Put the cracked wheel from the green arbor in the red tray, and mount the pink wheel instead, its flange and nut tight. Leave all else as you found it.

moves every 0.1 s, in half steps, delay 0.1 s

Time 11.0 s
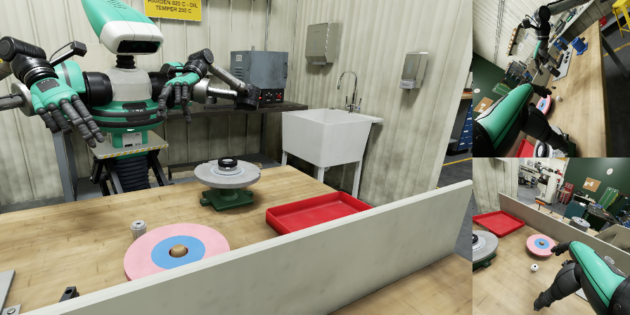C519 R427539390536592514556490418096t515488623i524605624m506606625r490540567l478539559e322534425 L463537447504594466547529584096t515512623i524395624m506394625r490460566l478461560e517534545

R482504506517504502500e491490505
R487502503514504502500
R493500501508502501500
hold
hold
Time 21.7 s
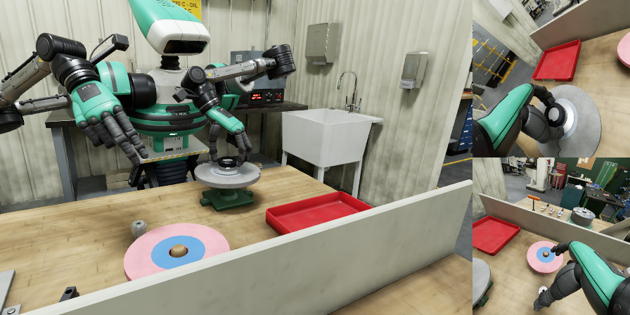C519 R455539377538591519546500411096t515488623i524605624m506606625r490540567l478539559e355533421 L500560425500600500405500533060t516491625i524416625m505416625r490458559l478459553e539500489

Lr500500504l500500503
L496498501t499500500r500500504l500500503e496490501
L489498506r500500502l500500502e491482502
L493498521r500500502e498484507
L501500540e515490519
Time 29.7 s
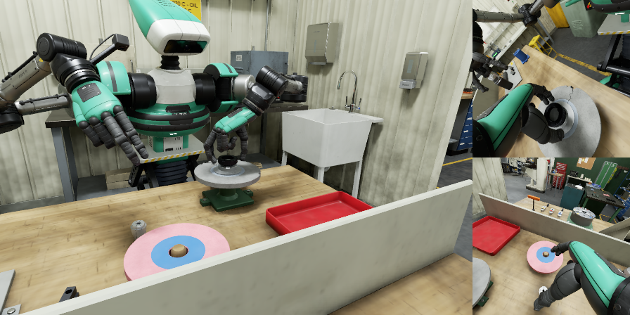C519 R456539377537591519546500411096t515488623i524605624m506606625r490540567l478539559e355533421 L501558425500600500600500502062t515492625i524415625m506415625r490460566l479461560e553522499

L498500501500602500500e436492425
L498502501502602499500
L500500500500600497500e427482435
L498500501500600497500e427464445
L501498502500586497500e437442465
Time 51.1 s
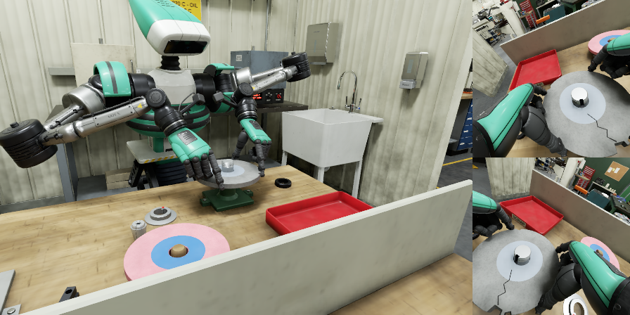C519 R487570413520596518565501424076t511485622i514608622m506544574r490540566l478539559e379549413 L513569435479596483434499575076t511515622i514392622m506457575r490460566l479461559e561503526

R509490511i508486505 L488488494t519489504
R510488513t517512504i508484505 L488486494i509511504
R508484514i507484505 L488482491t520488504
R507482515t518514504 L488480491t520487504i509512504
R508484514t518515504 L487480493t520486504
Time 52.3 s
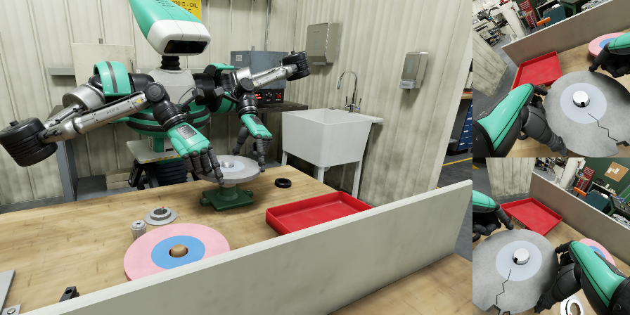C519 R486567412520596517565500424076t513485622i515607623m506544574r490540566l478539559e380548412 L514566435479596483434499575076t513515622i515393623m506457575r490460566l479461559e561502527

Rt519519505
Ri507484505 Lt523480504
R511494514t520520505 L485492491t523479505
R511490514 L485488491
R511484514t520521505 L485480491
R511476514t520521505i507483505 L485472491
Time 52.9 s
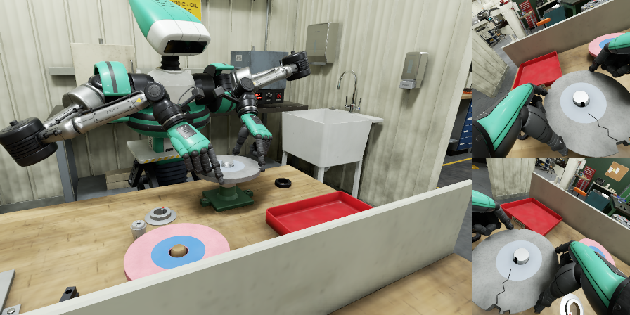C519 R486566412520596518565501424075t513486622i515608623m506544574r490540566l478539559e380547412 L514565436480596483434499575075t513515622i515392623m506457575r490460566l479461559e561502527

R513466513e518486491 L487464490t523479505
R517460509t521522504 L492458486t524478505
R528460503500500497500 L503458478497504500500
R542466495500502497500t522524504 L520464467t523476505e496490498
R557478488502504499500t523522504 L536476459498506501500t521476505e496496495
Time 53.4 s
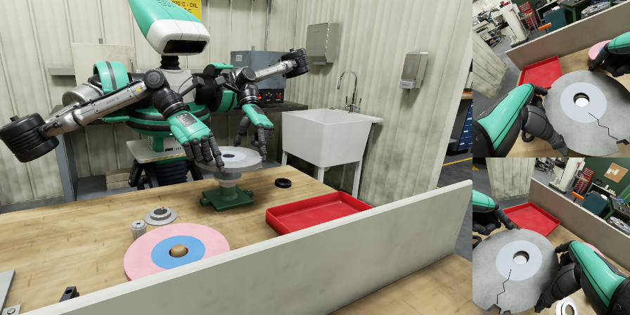C519 R488558411520596517564500423074t513487623i515609622m506544574r490540566l478539559e385544410 L516557434480596483435500576075t515515622i515392623m506457575r490460566l479461559e560500530

R569486481502506499500 L550484451498508501500e500500497
R580494476500506497500 L560492443498508501500t523477504i506517505
R586500471500508497500t523522503 L566498438497508500500
R589506468500508497500 L568504437497510500500t522476504
R591512467499508496500 L568510437496510501500i505517505e498512471
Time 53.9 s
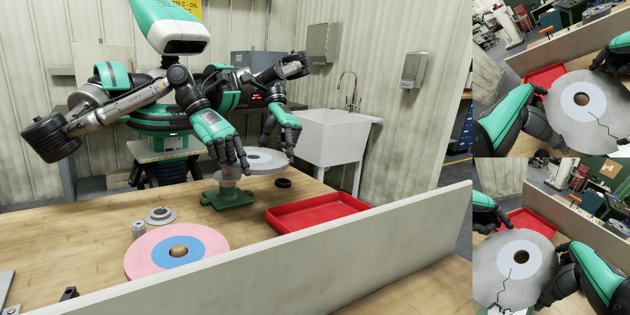C519 R505557400521596517559501419074t514488623i516609622m506544574r490540566l478539559e404544408 L535556422478596485441499581074t515513623i516392623m506457575r490460566l479461559e561504528

R589518468499508496500t522521503 L566516438496508501500t522476503
R588522469499508496500e574492511 L564520440497508500500
R586524471499508496500 L562524439497508500500
R585530472499508496500i505482505 L559528439496508501500t520477503i504518505
R585532472499508496500 L558534442496508501500t519478503
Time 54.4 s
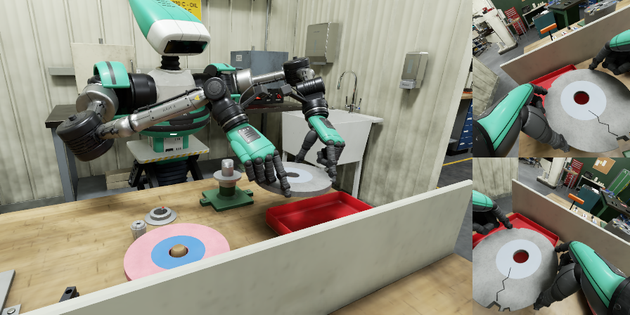C519 R526565388522596515552501415073t516489623i517609622m506544574r490540566l478539559e422542411 L558563408477596488448498586073t517512623i516391623m506457575r490460566l479461559e561510518

R585532472498510497500t520520503i504482505 L556532441497508500500
R577528475498508497500 L549528446497506500500t517478503
R568520483499506496500 L537522453494504499500
R554512491499506496500t519518503 L520514464494504499500t516479503
R538504500i503484504 L505506474497504500500t515479503
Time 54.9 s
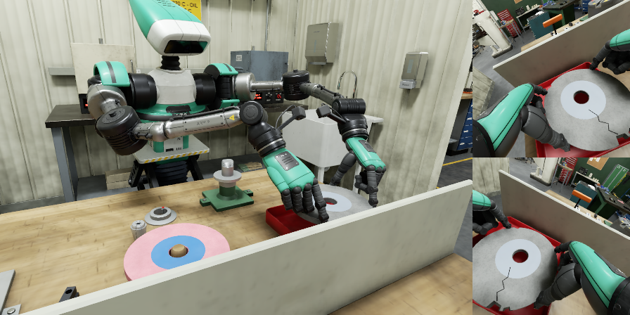C519 R543574378522597513547501412071t516490624i517607623m506544574r490540566l478539559e440540420 L576572396476596488453499589072t518511624i515392623m506457575r490460566l479461559e557521505

R526498507 L492500481t515480503
Rt519517503 L485496487t514480503i505517505
Ri503485504
Rt518517503 L481492492t513481504
hold
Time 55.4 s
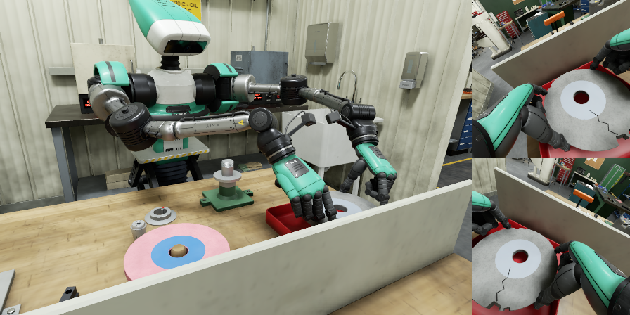C519 R545575376523597512546500411071t516489624i516606623m506544574r490540566l478539559e442539421 L578574394476596489454499589072t518511624i515392623m506457575r490460566l479461559e555522502

Rt518516503 Lt513481504
R513492513i503485504 Lt513482504
hold
Rt517515503
Ri503486504 Lt513483503
Lt513484503
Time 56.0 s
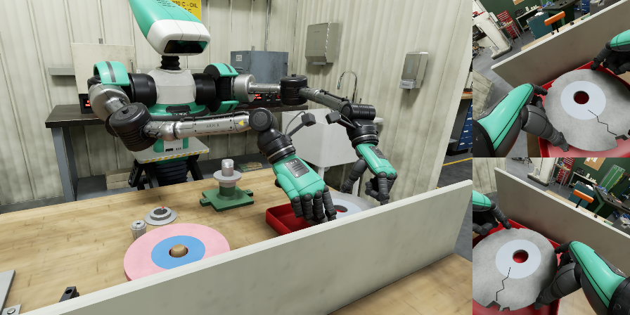C519 R545576376523597512546500411071t516489623i515605624m506544574r490540566l478539559e442539421 L578574394476596489454499589071t516510624i515392623m506457575r490460566l479461559e555522502

hold
Rt516515503 Lt513485503
R513492513 L481494492t512486503
R513496513i504486504 L481496495
R512500516 L482502496
R512506516t515515503 L483508498t512486503e500496500
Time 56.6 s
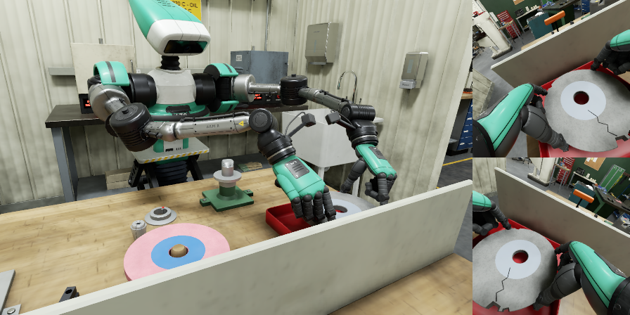C519 R545576377523597512546500411071t516488623i515605624m506544574r490540566l478539559e442540421 L578575394476596489454499589071t516511624i515392623m506457575r490460566l479461559e555522503

R512514516 L485514497t512487503
R511520514 L485520497
R511526514t514515503 L482528496
R510524513i504487503 L483526495
R510524513 L483524495t511487503
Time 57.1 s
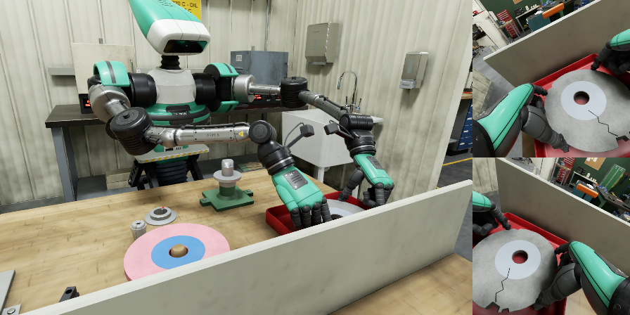C519 R545583377523597512546500411072t516487623i515604624m506544574r490540566l478539559e442542422 L579581395476596489454499589071t516511623i515393623m506457575r490460566l479461559e555524503

R511518511t513515503 L483520495t511487503
R511510511 L484512492
R511504511i504488503 L484506492t510488503
R511500511 L482502494
R511500511t512516504 L483504495
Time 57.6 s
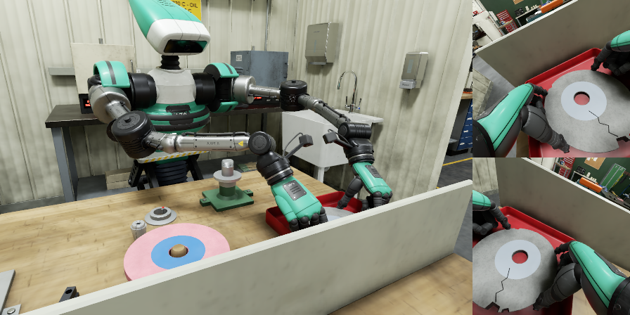C519 R545588378523597512545500411071t516488623i515604624m506544574r490540566l478539559e442545423 L579586395476596488454500589072t516512623i515394623m506457575r490460566l479461559e555527502

Lt509487503
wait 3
Rt512515504
Lt508487503i504515504
Rt511515504
R509498508 L485502494
R506498508 L489502496
R501498504 L494502499t508487503
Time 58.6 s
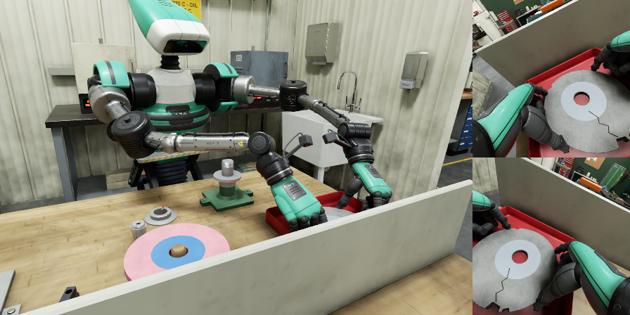C519 R545588378524596512545500411071t516488623i516604624m506544574r490540566l478539559e441545422 L579586395476596488454500589072t516512623i515394623m506457575r490460566l479461559e555527502

R497498502 L500502503t507487503
R492496499t509513503 L504500505i504514504
R489492496t506512502i502489503e485496487 L509496505t504488503
R487482493t505509501 L511486507t502489503
R484470492502502499500t503506501r501501500 L511472507t502491502r500500501
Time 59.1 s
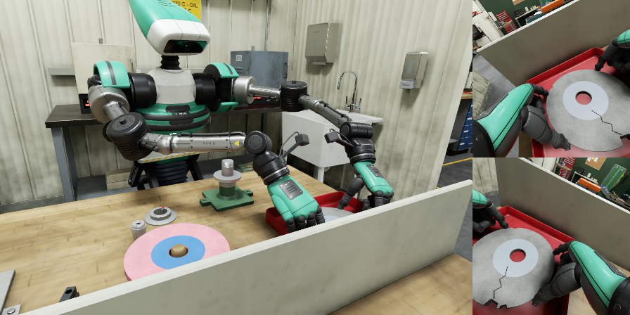C519 R543587377524596512546500411059t521496625i518596626m506544574r490540566l478539559e438545420 L581585396476596488455500589064t520507625i518399625m506457575r490460566l479461559e556528503

R485450494t500501500 L503454500t500496501e501474504
R474438490t495493499i498507498 L490440497t499501499
R458434485t493490498i497512497 L471432489t495509498i497491498
R440440476t493490498i497512497 L452434481t495510497i496487497
R424450468502500499500i498508498 L434446471498500501500t496509498i496488497
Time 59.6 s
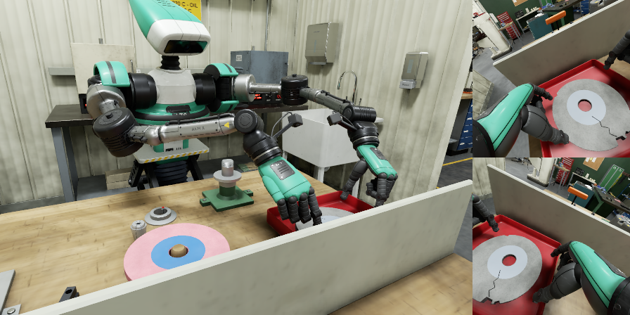C519 R535572374525596512545500411065t518492624i516601625m506544574r490541566l478539559e430541414 L578572395476596488455500589061t518506625i518403627m506457575r490460566l479461559e556520504

R412466462503500498500t498497499 L420462466e485468481
R405484460503500498500 L410478463498500504500
R401496458502500496500e411510483 L406488461498500504500
R400502459503500495500e409508487 L404498461498500507500
R400502459503498495500 L404502461498500507500
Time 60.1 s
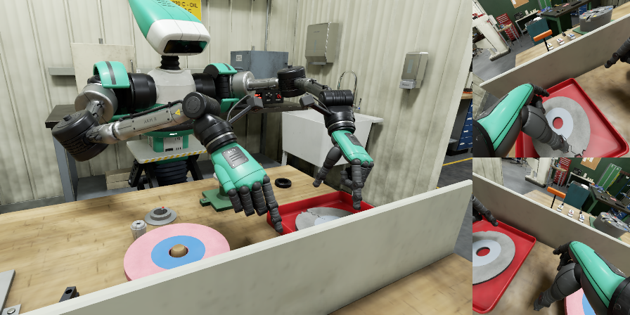C519 R511566363528595513545499411072t515488623i515604624m506544574r490541566l478539559e407543408 L555564385473595486455500589071t515512623i515395624m506457575r490460566l479461559e551514497

R400502459503498495500 L404504461497500505500
R398502458503500495500 L404502461497500505500e465492461
R398504458 L402502462497500505500e460490458
R400502456502500496500 L404500461497500505500
R401502458503500495500 L404500461497500505500
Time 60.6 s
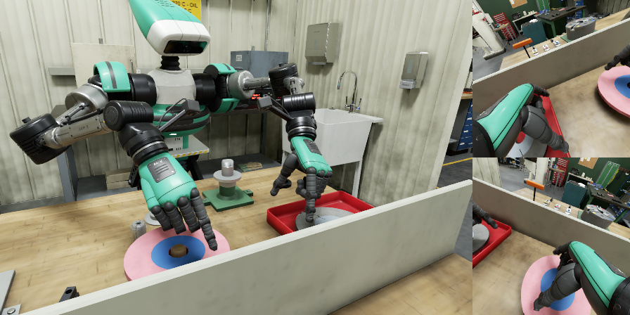C519 R484567351532593516545500411071t515488623i515604624m506544574r490541566l478539559e386545410 L528565374468593484454500589071t515512623i515395624m506457575r490460566l479461559e541513486

R404504461503500495500 L406502461497500505500
R412504465502500496500 L414502465498500504500
R427502468503500498500 L429502471498500504500e454502470
R451500480 L452500481
R471500489502500499500 L474500490498500501500
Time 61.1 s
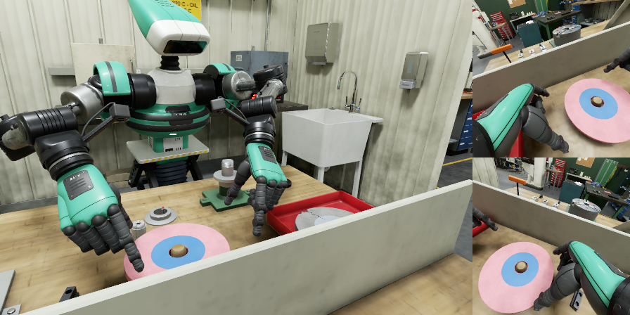C519 R461568341536592518545500411071t515488623i515604624m506544574r490541566l478539559e374544413 L506566364464592482455500589071t515512623i515395624m506457575r490460566l479461559e529514477

L490500497
L497500500
R500498500
hold
hold
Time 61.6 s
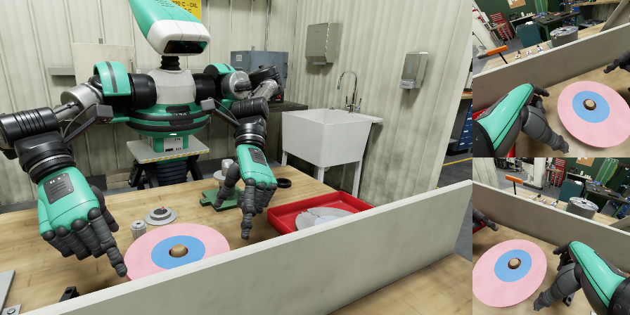C519 R459568340536591519545500411071t515488623i515604624m506544574r490541566l478539559e374544413 L504566363464592482455500589071t515512623i515395624m506457575r490460566l479461559e528515477

hold
R501500502
hold
hold
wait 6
R500508500 L499508498
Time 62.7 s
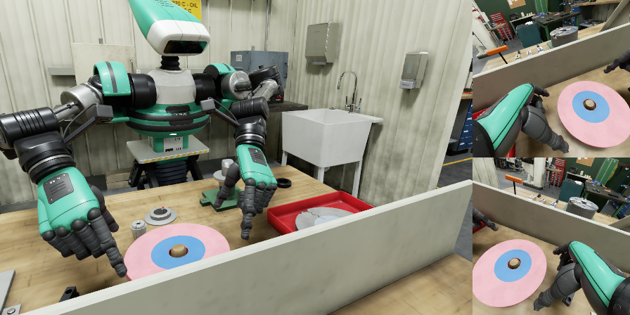C519 R459568340536591519545500411071t515488623i515604624m506544574r490541566l478539559e374544413 L504566363464592482455500589071t515512623i515395624m506457575r490460566l479461559e528515477

R501520502 L496518498
R504536502e495504504 L493534495
R506544501 L491546492
R507540502 L488544491
R512530506 L485532491
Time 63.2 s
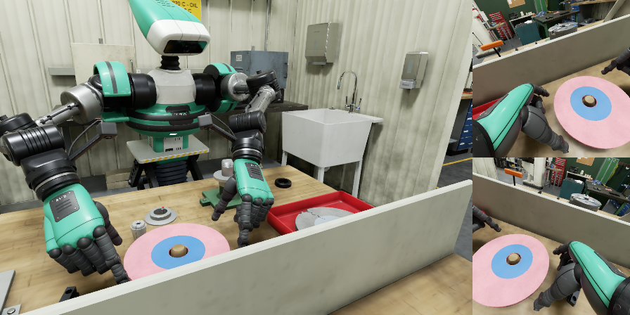C519 R460577341536591519545500411071t515488623i515604624m506544574r490541566l478539559e373546414 L502575361464592482455500589071t515512623i515395624m506457575r490460566l479461559e525520474

R516514508 L483516491
R519506511 L481506492e484518492
R521500511 L480500490e483518495
R521500511 L480500490e482514494
R517500509 L482498494e485510491
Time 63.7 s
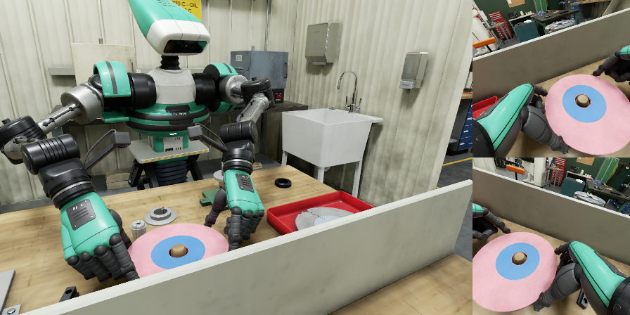C519 R464579342536591518545500411074t513486622i513606623m506544574r490541566l478539559e375547414 L498578358464592482454500589074t512514622i514393623m506457575r490460566l479461559e520524472

R515500509 L483498495
Rt504503501i503498501 Lt506497501
Rt506504502i504498502 Lt508496502i503503502
Rt507504502i505497502 Lt509495503i504504502e497512500
Rt508505502 Lt510494503i504505502
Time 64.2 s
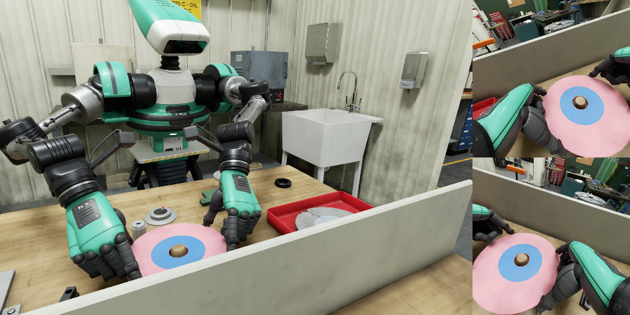C519 R465579343536592518545500410076t511485622i513608622m506544574r490541566l478539559e375547414 L497577358465592482454500589077t510516621i513391622m506457575r490460566l479461559e520526472

Rt509506502i506496502 Lt511493503i505506503
Rt509506503i505494503 L487500500t511491504e496510498
R509498505t510507503i505493503 Lt511490504i504506503e496514498
R511496507t510507503 L486496498t511489504
R511494507t511508503i505492503 L486496498t512488505i504507503
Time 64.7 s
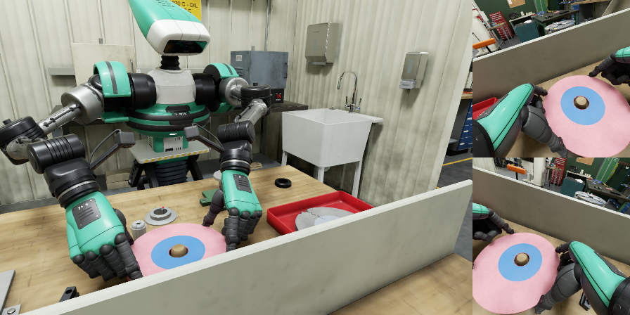C519 R465579343536592518545500410077t512485622i514609622m506544574r490541566l478539559e375547414 L498577358465592482454500589077t512517621i515392623m506457575r490460566l479461559e520528472

R511492507t511509503i505491503 L486494498t512487505
R511490507t511509503i505491504 L484490500t513487504i504508503
R511488507t511509503i505490504 L484488500t513486504
R511482507t511510503i505489504 L484484500t514486504i503510503
R510478510t512510503i505488504 L484480500i503510504
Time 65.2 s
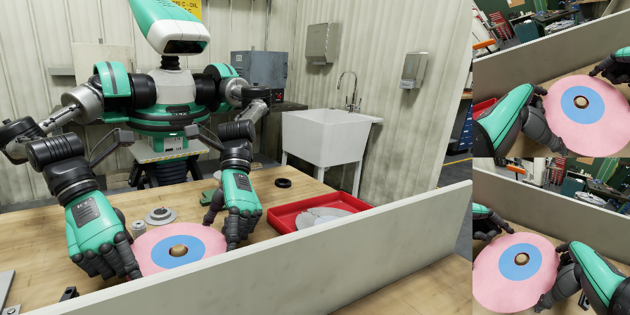C519 R465578342536592518545501411076t513486622i515609622m506544574r490541566l478539559e375547413 L497576358465592482454500589076t513515622i515392623m506457575r490460566l479461559e520528472

R510480510i505487505 L484480500t514485505i503511504
R512486509t513511504 L486484498
Ri505486505 L486488498t515484504i503512504
Ri505486505 Lt515483505i503512504
Rt513513504i505486505 Lt516482505i504513504
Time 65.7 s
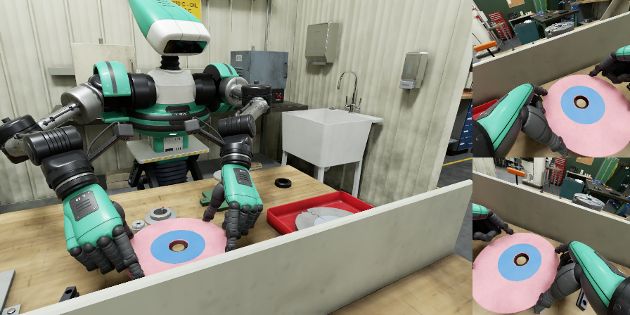C519 R465576342536592518545500411076t514485622i515608623m506544574r490541566l478539559e375546413 L498574358465592482455500589076t513515622i515392623m506457575r490460566l479461559e521527472

Rt512514504i504485505 Li503513504
Lt516481505
R513490510t513515504i504484505 L483488498t516480505i503513504
R511486511 L484484500i503514504
R515476519t513516505i504484505 L487474505t516480505
R519468528499496498500i504483505 L488466517498498501500t517479505
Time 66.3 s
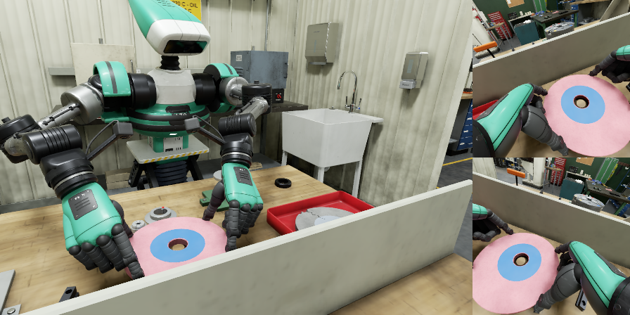C519 R464575343536592518545500410076t515485622i515608623m506544574r490541566l478539559e375546413 L498573358465592483455500589075t514515622i515393623m506457575r490460566l479461559e522526473

R523458543499494498500t512517505 L493456533498496501500
R527452557502494499500t512518505 L495450549500494503500t517478505i503515504
R534448575502492499500t512519505i504482505 L500448568500494503500t518478505i504516504
R538450587500490497500 L503450582500492503500i503516504
R540456596500490497500t513519505i504481506 L506454589500492503500t518478505e566462558
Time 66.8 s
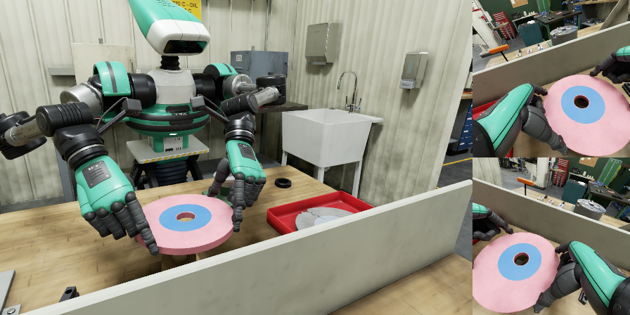C519 R467566352535592519547500412075t514486622i515608623m506544574r490541566l478539559e373544414 L500564369465592481452500588074t514514622i515393623m506457575r490460566l479461559e535520480

R539464599502490499500i505480506 L506462592500492503500t518478505e559462563
R542470602502488499500t514519505i505479506 L507470596501492502500t519477505
R543476604502488499500 L508474598501490502500
R541484605502488499500t515520505i505478506 L510480597500490503500
R541486605502488499500t515521505e509498495 L508484595500492503500t520476505i504516505
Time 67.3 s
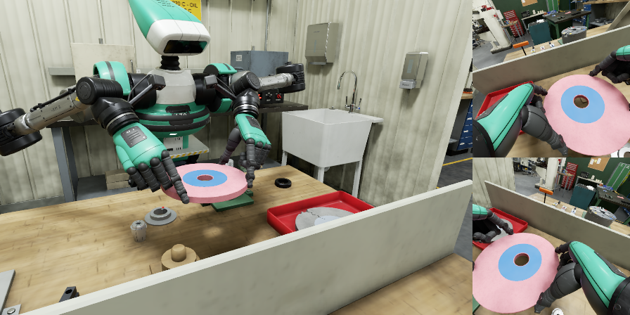C519 R476557378533592522555500416075t513486622i515608623m506544574r490541566l478539559e370542414 L506556397467592477444501583074t513514622i515393623m506457575r490460566l479461559e555512504

R540490603502488499500t516521505e511498494 L508488595501492502500
R539494602502488499500t516522505 L509492592501490502500
R538500600502488499500i506478506 L508496588501490502500t520476504
R537502596500490497500 L506500582501492502500t521476504e519494566
R532502584500490497500t517523505 L505502568500494500500t521476504e512496554
